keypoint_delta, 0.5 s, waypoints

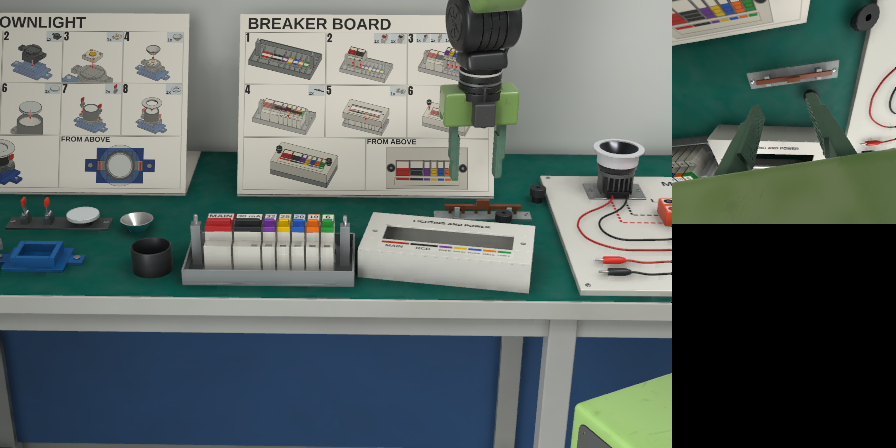R 213 670 1586, 0 100 0, 100 0 9, 55. Base. Camera 744, 0 43 90, 100 0 0

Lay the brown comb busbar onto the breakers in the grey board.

R520531512498500510499501492 B500500500
